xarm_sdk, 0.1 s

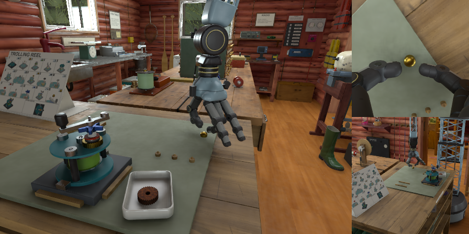R 603 -268 940, 0 0 -100, -74 67 0, 27, tips 0 -26 157, 30 124 157, 0 24 160, -30 124 157. Camera 551 377 1223, 21 -91 -35, -97 -23 1
arm.set_servo_cartesian([602.7, -267.6, 939.6, 180.0, -0.2, -132.1])
arm.set_gripper_position(152)
arm.move_thumb(0.0, -26.1, 157.5)
arm.move_index(30.3, 124.4, 157.1)
arm.move_middle(0.0, 24.4, 160.1)
arm.move_ring(-30.3, 124.2, 157.1)

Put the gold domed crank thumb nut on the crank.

arm.set_servo_cartesian([603.7, -267.3, 925.4, 180.1, -0.1, -132.1])
arm.move_index(30.3, 124.4, 157.8)
arm.move_middle(0.0, 24.5, 160.0)
arm.move_ring(-30.3, 124.3, 157.0)
